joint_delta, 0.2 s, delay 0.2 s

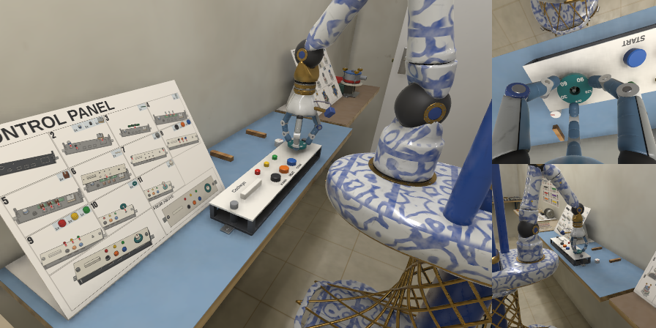R joints -33 8 -36 139 8 35 -55, 348 -10 69, 0 0 -100, 71 70 0, 51, tips 0 -33 146, 29 17 146, -29 17 146. Torso joints 526. Base. Camera 72 783 433, 44 -76 -48, -86 -51 3

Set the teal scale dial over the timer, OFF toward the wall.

R505508502502510492490485t500505499i494497499m506497499 B500500500
